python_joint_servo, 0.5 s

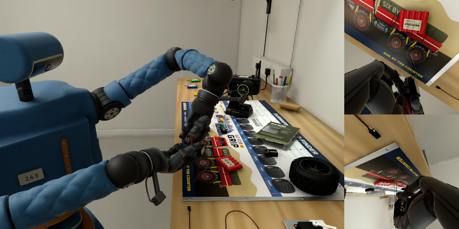R joints 97 -1 -84 77 -53 23 -6, 539 288 1008, 32 90 29, -53 43 -73, 10, tips 14 28 123, 25 65 125, 6 45 63, -14 42 57. L joints -20 123 36 96 150 -80 140, 517 280 1013, 22 -88 -42, 49 -27 83, 0, tips 16 -36 107, 24 -52 109, 6 -44 69, -13 -42 61. Torso joints 209. Camera 907 -133 1333, -69 63 -37, 68 73 -3
right.servo_j([1.694, -0.021, -1.470, 1.345, -0.922, 0.397, -0.104])
right.gripper.move(0.010)
right.move_thumb(0.014, 0.028, 0.123)
right.move_index(0.025, 0.065, 0.125)
right.move_middle(0.006, 0.045, 0.063)
right.move_ring(-0.014, 0.042, 0.057)
left.servo_j([-0.352, 2.144, 0.635, 1.679, 2.621, -1.401, 2.442])
left.gripper.move(0.000)
left.move_thumb(0.016, -0.036, 0.107)
left.move_index(0.024, -0.052, 0.109)
left.move_middle(0.006, -0.044, 0.069)
left.move_ring(-0.013, -0.042, 0.061)
torso.move(0.209)

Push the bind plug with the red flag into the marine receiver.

right.servo_j([1.695, -0.020, -1.472, 1.352, -0.922, 0.395, -0.101])
right.gripper.move(0.000)
right.move_thumb(0.019, 0.053, 0.115)
right.move_index(0.023, 0.040, 0.115)
right.move_ring(-0.013, 0.042, 0.057)
left.servo_j([-0.363, 2.154, 0.639, 1.660, 2.626, -1.402, 2.434])
left.move_thumb(0.018, -0.039, 0.106)
left.move_index(0.024, -0.049, 0.107)
